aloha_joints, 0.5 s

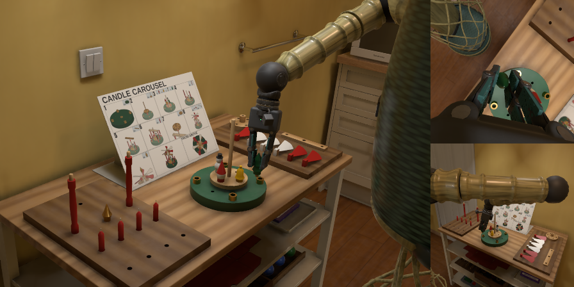R joints 91 71 62 130 81 56 142, 501 -267 161, -2 26 -96, 100 9 0, 22. Torso joints 836. Base. Camera 143 893 752, 36 -84 -41, -91 -41 6
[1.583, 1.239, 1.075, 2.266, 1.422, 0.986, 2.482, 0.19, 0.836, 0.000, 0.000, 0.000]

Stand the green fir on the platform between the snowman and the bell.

[1.652, 1.361, 1.072, 2.098, 1.577, 1.020, 2.294, 0.00, 0.836, 0.000, 0.000, 0.000]
